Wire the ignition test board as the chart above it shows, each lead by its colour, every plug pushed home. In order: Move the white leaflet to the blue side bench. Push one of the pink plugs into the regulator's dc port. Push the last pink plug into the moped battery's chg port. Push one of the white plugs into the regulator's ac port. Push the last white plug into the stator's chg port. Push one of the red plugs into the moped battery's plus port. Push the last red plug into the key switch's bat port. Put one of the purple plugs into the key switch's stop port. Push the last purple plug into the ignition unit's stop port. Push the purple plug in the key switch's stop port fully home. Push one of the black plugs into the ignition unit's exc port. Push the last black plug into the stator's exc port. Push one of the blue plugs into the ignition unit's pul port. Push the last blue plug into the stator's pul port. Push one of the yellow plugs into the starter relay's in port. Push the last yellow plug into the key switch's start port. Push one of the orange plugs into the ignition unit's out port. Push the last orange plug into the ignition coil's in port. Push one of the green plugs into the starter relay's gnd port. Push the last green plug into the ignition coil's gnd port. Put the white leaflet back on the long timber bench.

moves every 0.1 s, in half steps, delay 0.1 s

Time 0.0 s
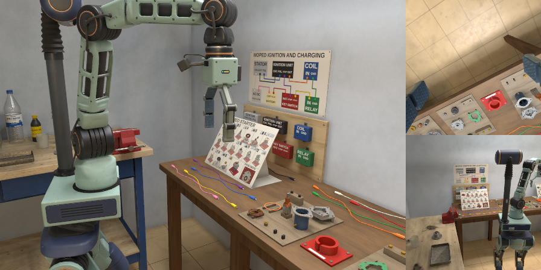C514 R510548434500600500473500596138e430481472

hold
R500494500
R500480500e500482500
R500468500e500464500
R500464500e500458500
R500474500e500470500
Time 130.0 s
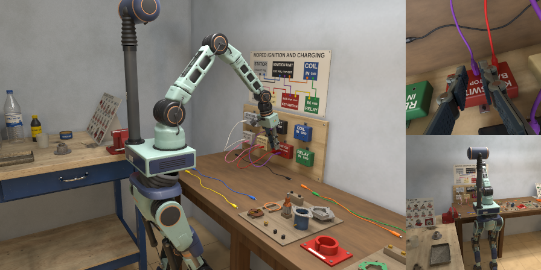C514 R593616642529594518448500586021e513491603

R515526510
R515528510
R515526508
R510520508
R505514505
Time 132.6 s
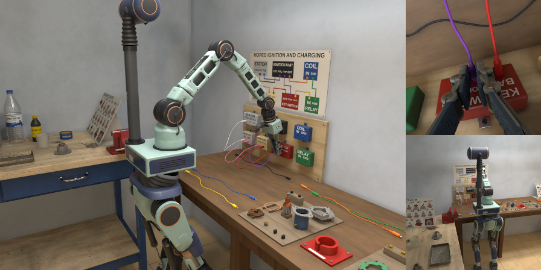C514 R598624645530594518448500586011e520498606

R495500497500500500510
hold
hold
hold
R498496499
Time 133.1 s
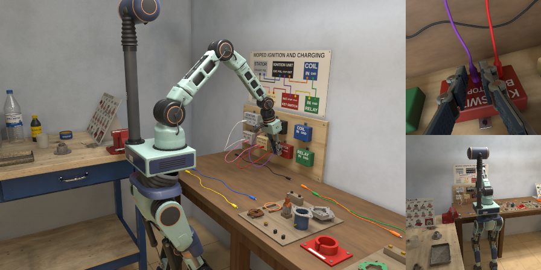C514 R597624645530594518448500586021e519497606

R488474493
R477446485
R477412485
R484390488499502502500
R490394480499508502500
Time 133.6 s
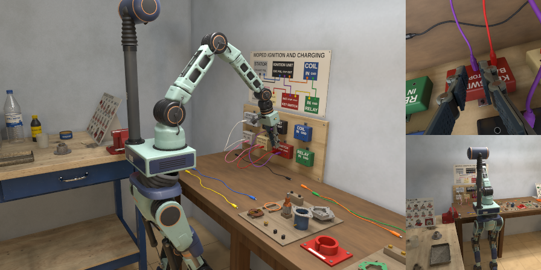C514 R593610642530594518448500586021e512490602

R492420465499518502500
R494488433499534502500
R498550416501546504500
R506572422501556504500e513520534
R512562437499562502500
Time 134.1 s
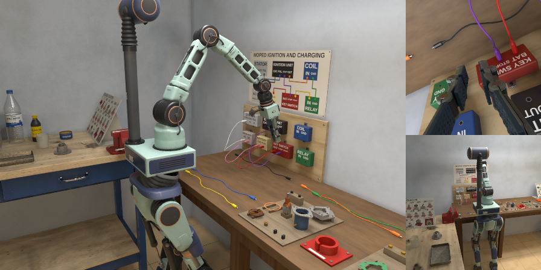C514 R592604627531595510475499597021e503484599

R518550458499564502500
R525540470501566502500
R527534476501566502500
R526532481502564501500
R524530481502564499500
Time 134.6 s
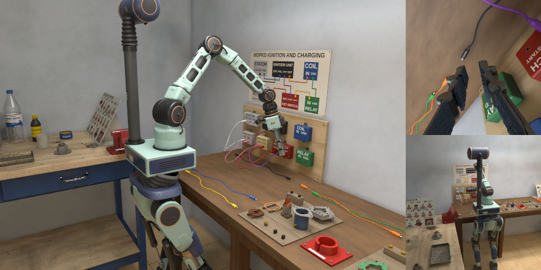C514 R597616617528595491535498594021e508494614

R524530481502562499500
R524530483502562499500
R522528482502558499500
R517524485502546499500
R512516491502532499500
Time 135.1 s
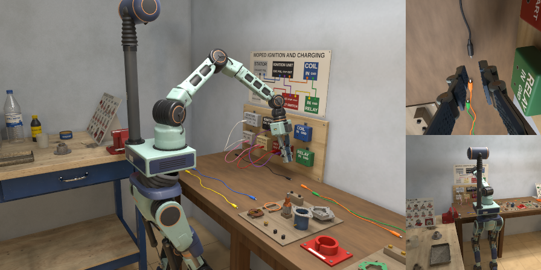C514 R603624612519596479580497561021e515509626

R507508494500516500500
hold
R500500500500500500500
hold
R500504500
R499518502
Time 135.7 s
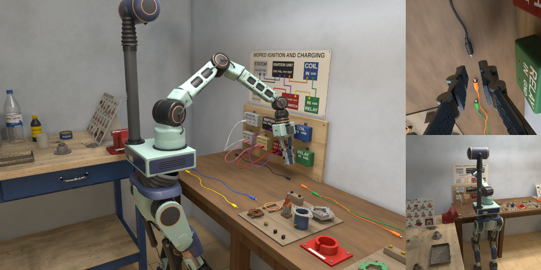C514 R605626611517596478586497551021e518513627

R499538502500502500500
R501558504
R501568502
R500562500
R500546500501500498500
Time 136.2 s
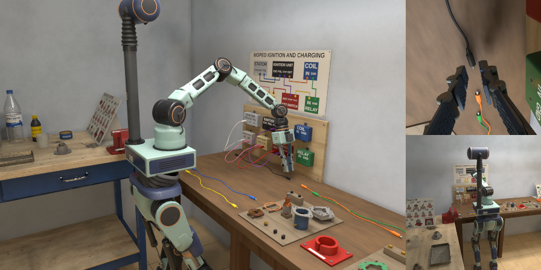C514 R605638612516596477586497551021e521520629

R501530502
R498520501
R500508500
R500506500
hold
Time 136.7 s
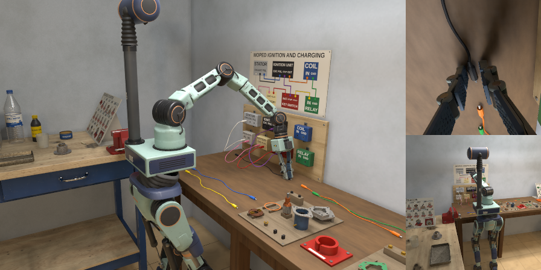C514 R605645612517596478586496551021e523524630

R500506500500500500479
hold
hold
hold
hold
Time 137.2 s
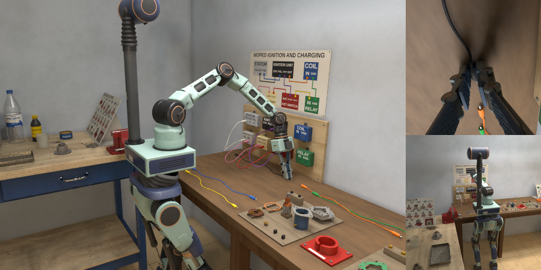C514 R604645612517596478586497551011e523524630

hold
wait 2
R502474493
R505442480
R510416452501500502500
R513410426
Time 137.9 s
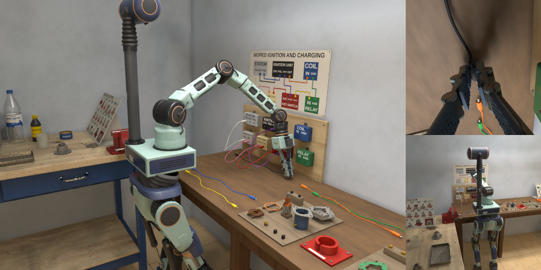C514 R605641611517596478586496551011e522520629

R519412410499502502500
R518416406
R519420404
R520420399499500502500e507468450
R520422399
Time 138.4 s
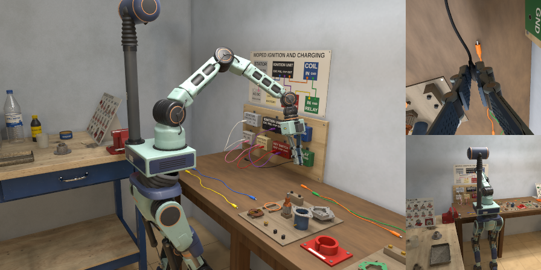C514 R610616587516596478586497550011e522506615

R519424404
R519422402498500501500
R519420402
R518416406499494502500
R511418426499486502500
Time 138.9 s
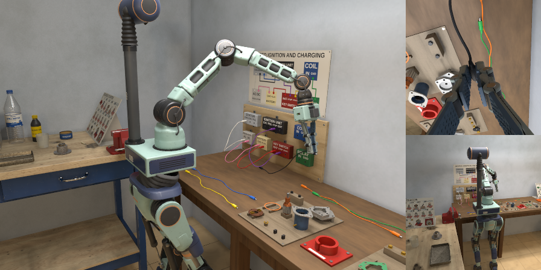C514 R615594560515596477586498551011e525499600

R489434491498472501500
R467460561498456501500
R455486608498452501500
R456506618498456501500
R459514621499458502500
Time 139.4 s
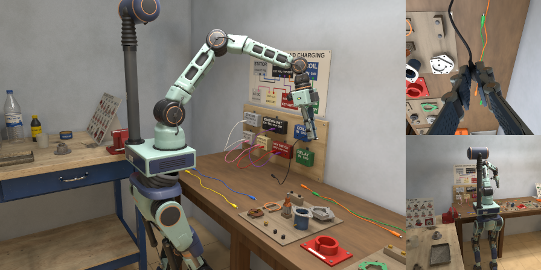C514 R610580563521596482568499574011e514488595

R457512622501458502500
R456512620502458501500
R456514620502458501500
R456514620501458502500e462488512
R455514622501456502500e467490515
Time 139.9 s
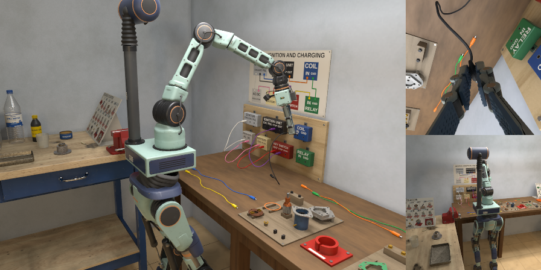C514 R599583595526596491534500594011e500482599

R454512620500458500500
R454512620502458499500
R454512620502458501500
R456512620501458502500
R455514622500458500500
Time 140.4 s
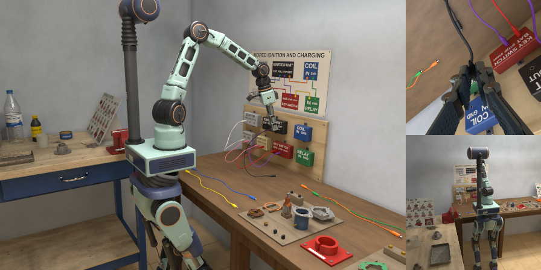C514 R586587628528596502494500600011e492480602

R454514620500458500500
R456512614502460501500
R459510607502462501500
R467508584502470499500
R476506563502478499500
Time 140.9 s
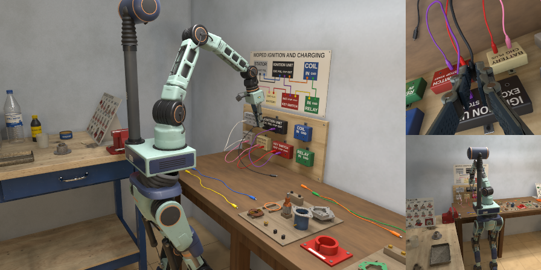C514 R575590657525596511460500592011e492483609

R488504530
hold
hold
R499498498500500500500
R500500500
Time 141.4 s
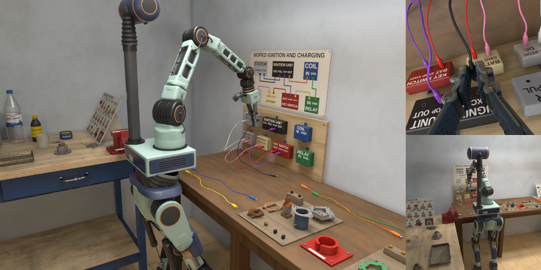C514 R571591668524596515449500586011e492484611

hold
hold
hold
hold
hold
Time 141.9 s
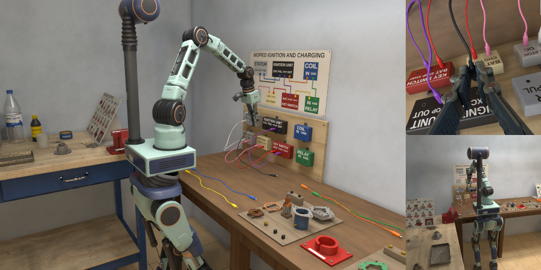C514 R571591668524596514449500586011e492484611

R513506503
R525512508
R532514510
R530510512
R524504512
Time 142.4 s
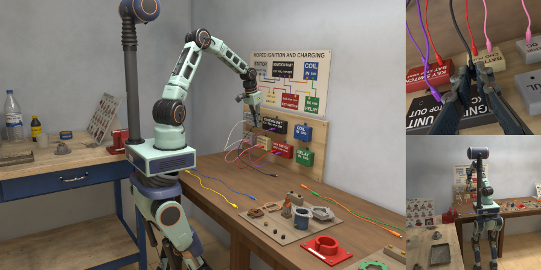C514 R575593669524596514449500586011e495486613

R517502510
R515500508
R515500508
R515500508
R517500510
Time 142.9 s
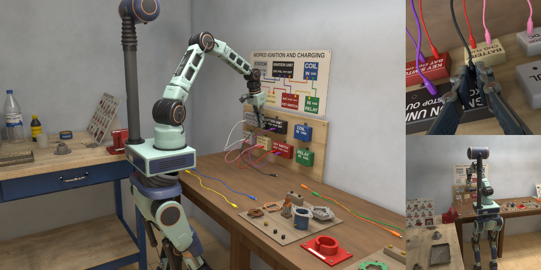C514 R580594672523596514449500586011e499489616

R520500511
R522500513
R522500513
R515500508
R507498504
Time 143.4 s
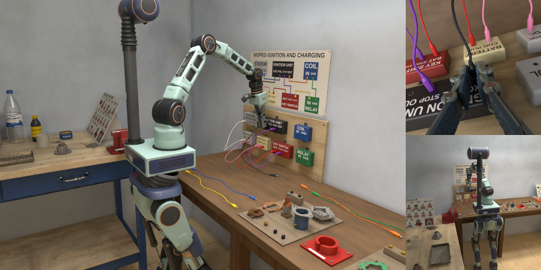C514 R582594673522597513449500586011e501492618

R502498499
R498498499
R497498497
hold
hold
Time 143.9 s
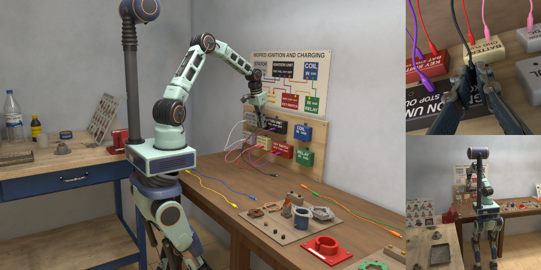C514 R582594673524596514449500586011e500490617

R497498497500500500510
hold
hold
hold
R495488497
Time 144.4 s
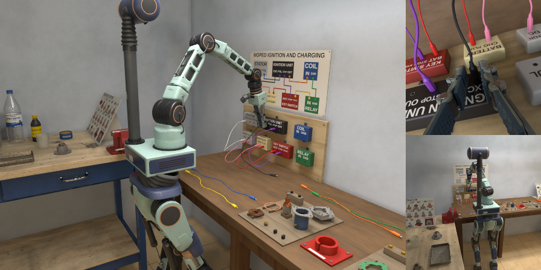C514 R581593673524596515449500586021e499490616

R487460489
R492428477500504500500
R514404467500512500500
R534422449500524500500
R544474426499538502500e500498494
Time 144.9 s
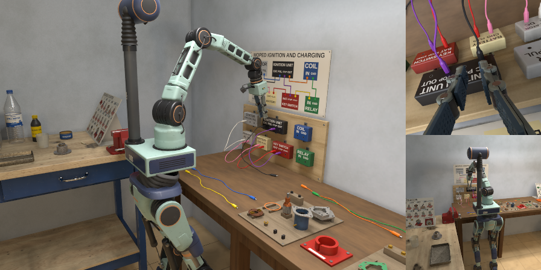C514 R582577667525596514454500589021e495485611

R537532417499544502500e506506507
R522576419500544500500e505508511
R506598424499540498500
R498602426499538498500
R498602426500538500500
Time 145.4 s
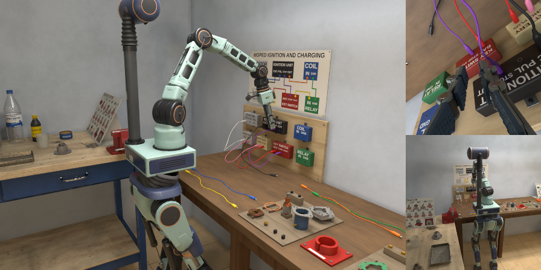C514 R588592646528596503491500600021e496486612

R500606423498540501500
R499602428500538500500
R498596432500536500500
R498582438500532500500
R500562454500524500500
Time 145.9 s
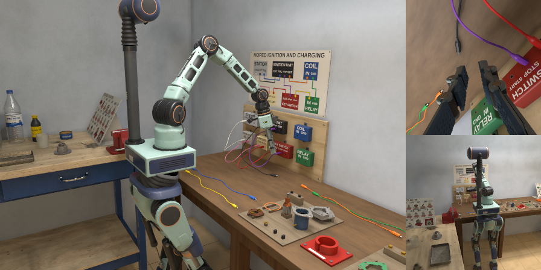C514 R588617628527596494523500597021e504493618

R500538471500514500500
hold
R498504499
hold
hold
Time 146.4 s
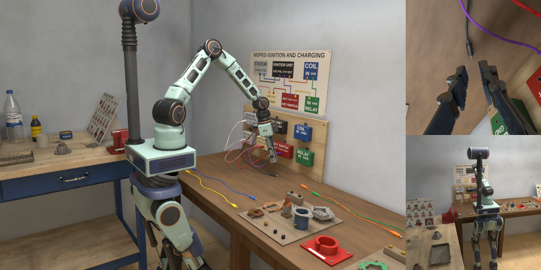C514 R588626621526596491535500594021e508497620

hold
R500516500500506500500
R500538500500512500500
R501558502499514498500
R500568500499514498500
R499562498500510500500
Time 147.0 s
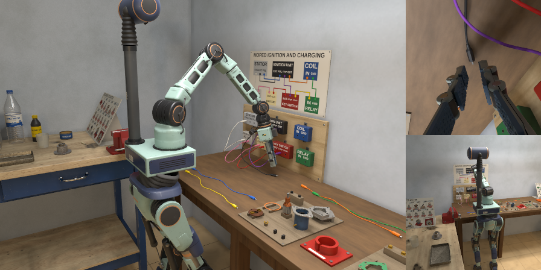C514 R588634621525596489541500591021e510502624

R499546498
R500530500
R500518500
R500508500
R500506500
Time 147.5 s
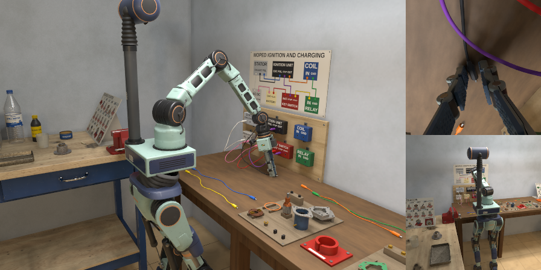C514 R588645621525596488545500589021e515510627

hold
R500506500500500500490
R500506500500500500490
R500506500500500500490
R501504502500500500494
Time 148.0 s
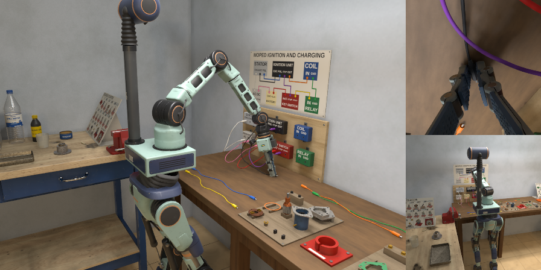C514 R588645621525596488546500589012e515510627

R501504502500500500494
R501504502500500500494
hold
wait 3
R500474500
R500442500
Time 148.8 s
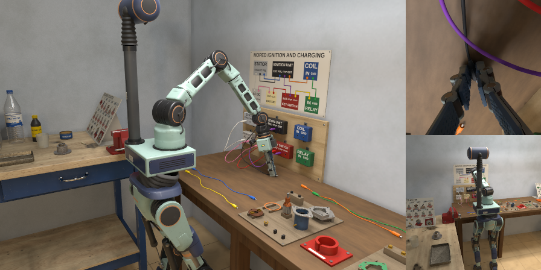C514 R588645621525596487546500589011e515510627

R500404500
R499382502
R496376507498498501500
R492376517498494501500
R483384538498486501500
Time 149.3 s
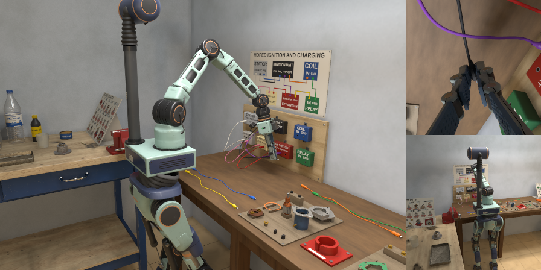C514 R588620622525596488545499589011e504496622

R473394561499478502500
R466408580498470501500
R462416587498466501500
R459420592500464500500
R457426595501464502500
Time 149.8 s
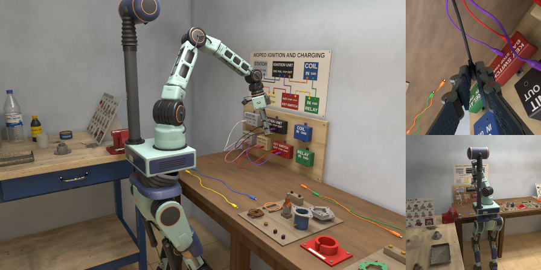C514 R580592638527596493524500597011e489485614

R455434601501462502500
R455450608500460500500
R450468613500458500500e481504515
R447486616500456500500
R447500618500454500500
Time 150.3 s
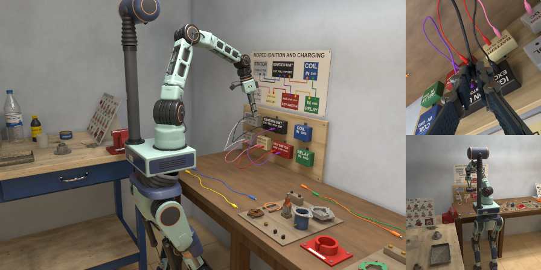C514 R568577666528596503487500599011e482482613

R450514613500456500500
R455538599502460501500
R462558581502468501500
R480562547502482499500
R493556519502492499500
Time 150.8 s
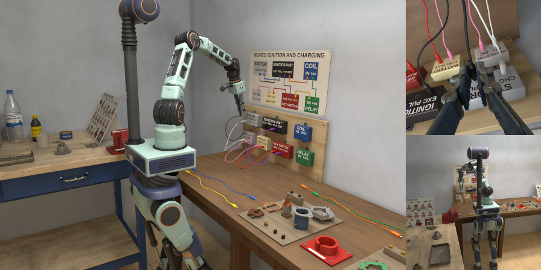C514 R555582692525596512453501588011e483488623

R498534501
hold
hold
hold
hold
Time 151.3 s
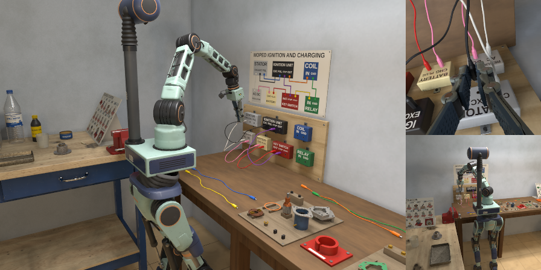C514 R553591697524596514448500585011e483490625

R516508504
R527514509
R532516512
R532510512
R526504512
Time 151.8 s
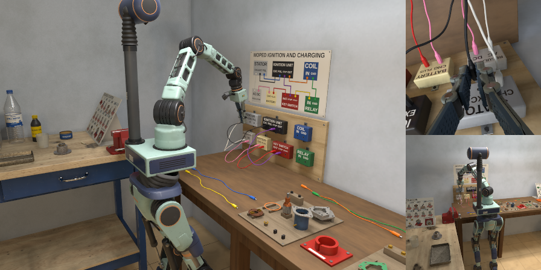C514 R559593698524596514448500586011e487493628

R520502511
R513500509
R513500509
R515500508
R518500512
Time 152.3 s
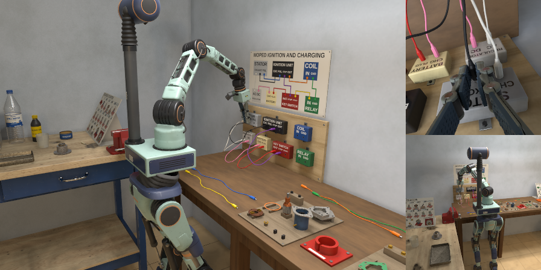C514 R563594701524596514448500586011e490497631

R520500513
R523500515
R522500513
R515500508
R510500506
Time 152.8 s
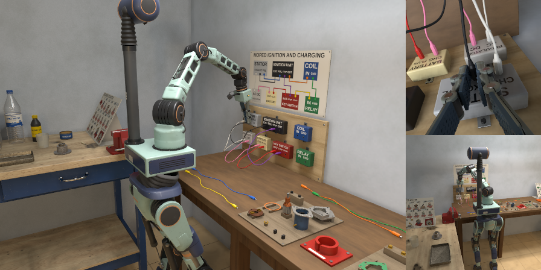C514 R565594702522597513448501586011e493500632

R502500501
R500500500
R498500499
hold
hold
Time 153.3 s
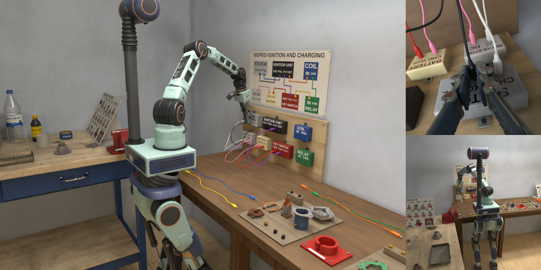C514 R565594702524596514448500586011e492498631

R498498499500500500510
hold
hold
hold
R499498498
R491476490500502500500
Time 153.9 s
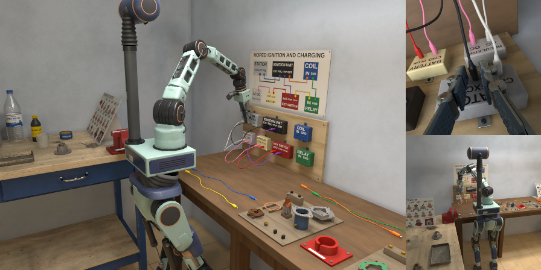C514 R564594702524596514448500586022e491498631

R482452474500508500500
R483444436500526500500
R488452402500544500500
R499470384500556500500e458460460
R508486378501564502500e464472468
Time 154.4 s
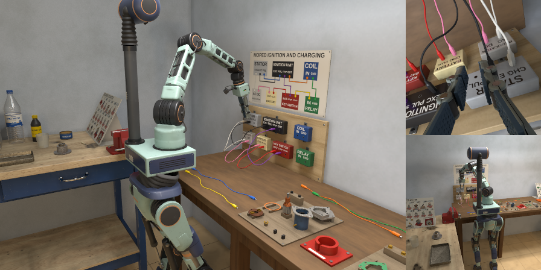C514 R561583689527596510464500593021e484488623

R511496375499566502500e476478471
R509496375498564501500
R509494375498564501500
R509496375498564501500
R507506376498560501500
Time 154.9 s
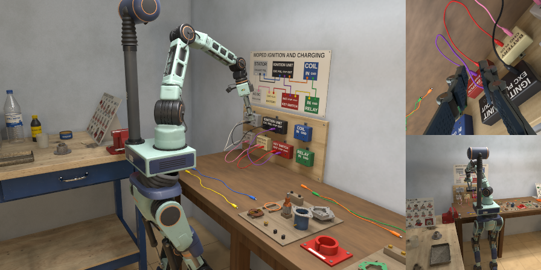C514 R563581655527596495523499597021e477481613

R503516373498554501500
R495530375498542501500
R489544383498532501500
R485556386498522501500
R484562390498516501500
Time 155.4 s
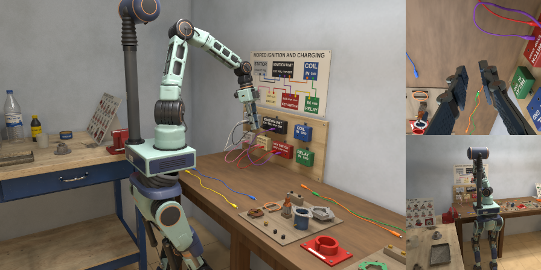C514 R563587622522596483563499578022e476478605

R483564393498514501500
R484564395498512501500
R483564393500512500500
R483564391500512500500
R481564393500512500500
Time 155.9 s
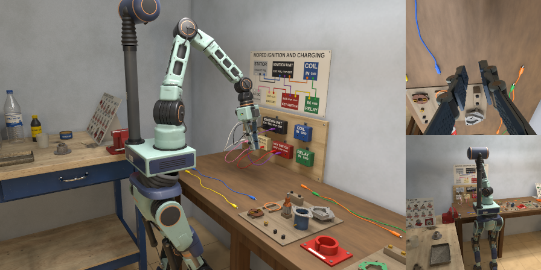C514 R559605592519596480573500569021e482477602

R482566395498512501500
R482562397498512501500
R484558403500510500500
R487546423500508500500
R491532444499506498500
